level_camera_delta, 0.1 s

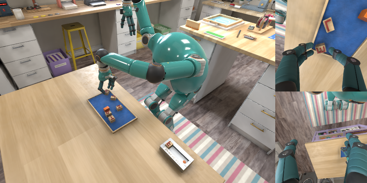R -60 384 1072, 0 100 0, 53 0 -85, 126, tips 0 -75 146, 12 74 147, -12 74 147. L -173 639 740, 0 100 1, -54 1 -84, 40, tips 0 29 145, 12 -28 147, -12 -28 147. Base. Camera 686, 2 66 75, 100 -3 0

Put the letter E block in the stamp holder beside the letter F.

L500510500500500500499t500500500i500500500m500500500 B500500500
